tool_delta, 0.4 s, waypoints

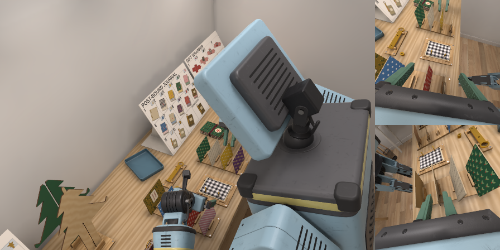R 119 977 1032, -20 70 -69, -86 21 46, 26. L -27 926 703, 32 72 62, 89 -1 -46, 110. Base. Camera 1056, -5 64 77, 100 7 0

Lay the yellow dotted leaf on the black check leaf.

R497499507500500500500 L500501500 B500500500
